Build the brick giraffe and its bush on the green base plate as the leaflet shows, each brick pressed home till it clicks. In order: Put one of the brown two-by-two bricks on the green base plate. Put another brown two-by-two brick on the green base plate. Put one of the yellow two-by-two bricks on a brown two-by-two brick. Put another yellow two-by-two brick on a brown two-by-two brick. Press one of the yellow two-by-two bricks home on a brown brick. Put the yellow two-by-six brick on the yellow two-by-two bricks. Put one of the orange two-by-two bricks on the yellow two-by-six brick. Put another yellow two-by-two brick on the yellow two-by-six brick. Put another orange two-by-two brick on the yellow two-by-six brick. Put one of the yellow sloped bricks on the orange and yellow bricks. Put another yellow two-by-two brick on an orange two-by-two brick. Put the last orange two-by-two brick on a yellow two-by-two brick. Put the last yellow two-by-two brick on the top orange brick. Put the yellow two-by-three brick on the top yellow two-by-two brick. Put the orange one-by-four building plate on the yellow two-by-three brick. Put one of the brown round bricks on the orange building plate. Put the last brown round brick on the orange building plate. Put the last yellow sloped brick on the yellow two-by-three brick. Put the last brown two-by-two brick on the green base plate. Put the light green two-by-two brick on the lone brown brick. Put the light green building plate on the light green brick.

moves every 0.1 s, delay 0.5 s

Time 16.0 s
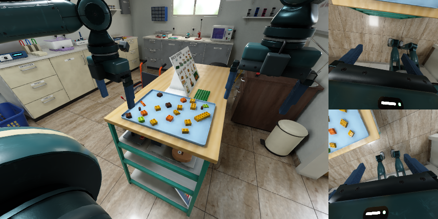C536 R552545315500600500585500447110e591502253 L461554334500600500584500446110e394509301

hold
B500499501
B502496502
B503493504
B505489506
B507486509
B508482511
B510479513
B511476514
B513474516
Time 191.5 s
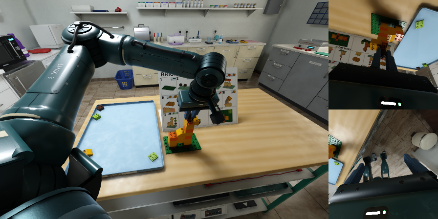C536 R593545283500600501585500447110e618510215 L520575342493592538401499485015e451516336

L500507501499500500500
L500511501
hold
hold
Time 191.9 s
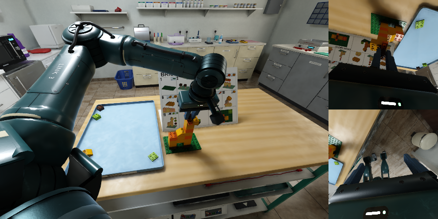C536 R593545283500600501585500447110e618510215 L520576342493592538401499485015e452516336

L500509501
L500506500
L500506500499500500500
hold
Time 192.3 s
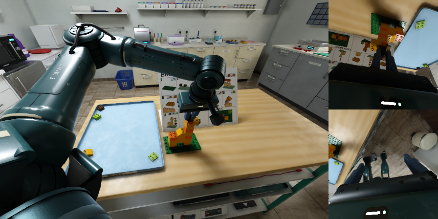C536 R593545283500600501585500447110e619510216 L521576342493592538401499485015e452516337

hold
L500501500
L500498500499500501500
L500497501
hold
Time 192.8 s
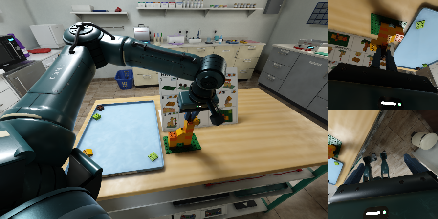C536 R593545283500600501585500447110e618510215 L520576342493592538401499485015e452516336

L500500500
L500502500
L500503500e501498499
L500504500
L500507500
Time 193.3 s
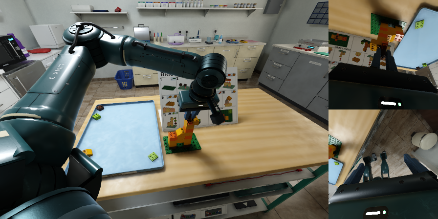C536 R593545283500600501585500447110e618510215 L520575342492592537401498485015e452516336

L500511501
L500512501
hold
L499509501
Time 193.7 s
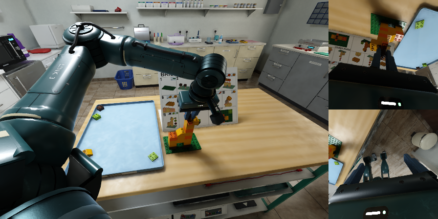C536 R593545283500600501585500447110e618510215 L520576342493592537401498485015e452516336

L500506500
L500506500
hold
hold
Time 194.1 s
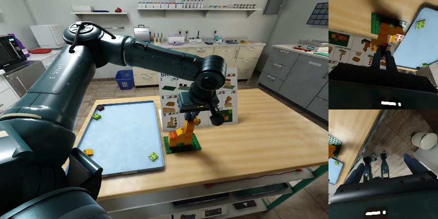C536 R593545283500600501585500447110e619510216 L521576342493592539401499484015e452516336

L500501500
L500498500
L500497501
hold
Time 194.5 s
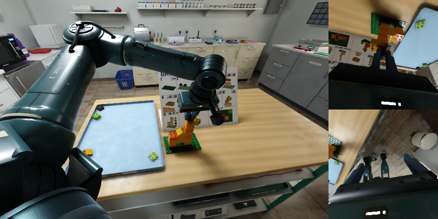C536 R593545283500600501585500447110e618510216 L520576342493592538401499484015e452516336

L500500501
L500502501
L500504500
L500505500
L500508500
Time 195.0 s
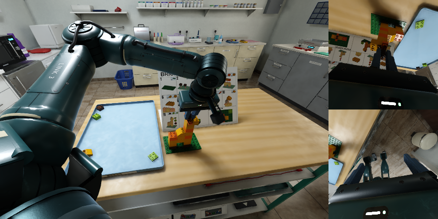C536 R593545283500600500585500447110e618510215 L520575342493592537401498485015e452515336

L500512501
L499513501
hold
L499509501
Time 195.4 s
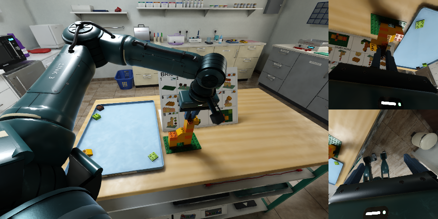C536 R593545283500600501585500447110e618510215 L520576342493592537401498484015e452516336

L500506500
hold
hold
hold
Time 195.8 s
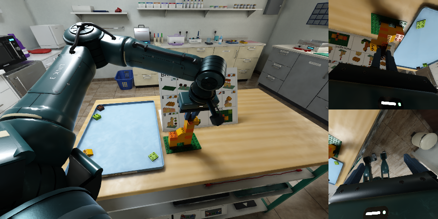C536 R593545283500600501585500447110e619510216 L521576343493592539401499484015e452516337

hold
L500501500
L500498500
L500497500500500500500
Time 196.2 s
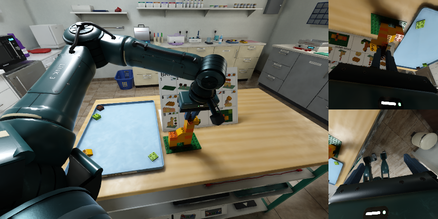C536 R593545283500600501585500447110e618510215 L520576342493592538401499484015e452516336

L500497500
L501500500
L501502500
L500503500
L500504500
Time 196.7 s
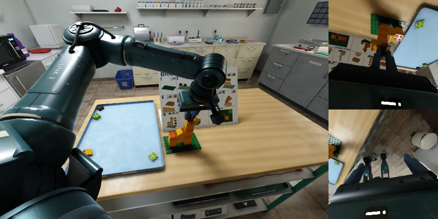C536 R593545283500600500585500447110e618510215 L520575342492592538401498485015e452516336

L500509501e502500500
L499512501499500500500
L499510501
L499509501
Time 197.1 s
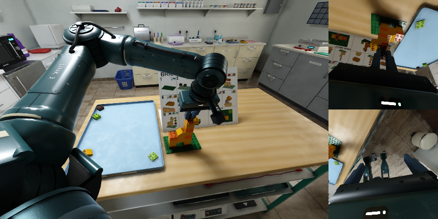C536 R593545283500600501585500447110e618510215 L521576342493592538401498484015e452516336

L500506500
L500502499499500500500
hold
hold
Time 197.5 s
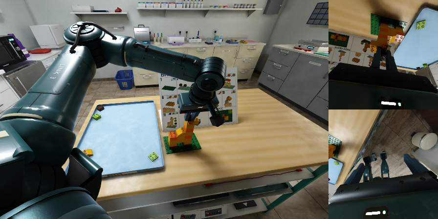C536 R593545283500600501585500447110e618510216 L521577343493592538401499484015e452516336

hold
hold
L500502500500500500513
hold
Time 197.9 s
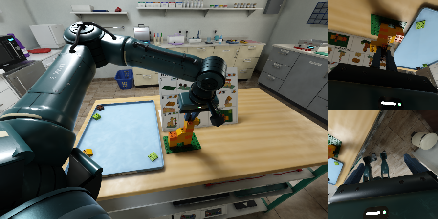C536 R593545283500600501585500447110e618510215 L521577342493592538401499484015e452516336

hold
hold
L499497500
L498484500499499500500
L493471499499496500517
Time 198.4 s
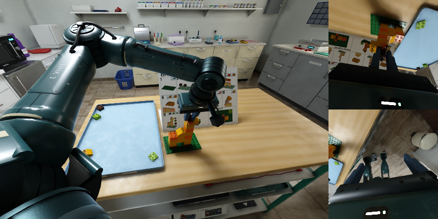C536 R593545283500600501585500447110e618510215 L520577342493592538401498485022e452516336

L477471498498487500500
L461479496496478499500
L452492495495475498500e463498494
L449503495495474498500e458505494
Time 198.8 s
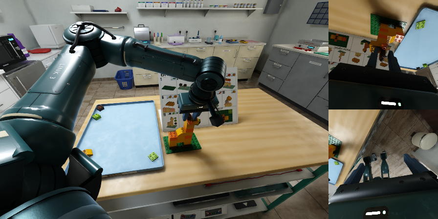C536 R593545283500600501585500447110e618510215 L520575342493592538401499484028e451515335

L449510494496473498500
L450514494496473497500
L450516494496474497500
L451517494496474496500
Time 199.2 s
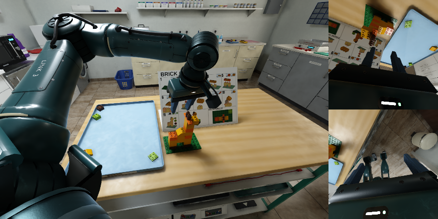C536 R593545283500600501585500447110e618510215 L508566340486594531407499463045e444512334

L453519494497474496500
L453520495497474496500
L454520495498474496500
L454520495499474496500
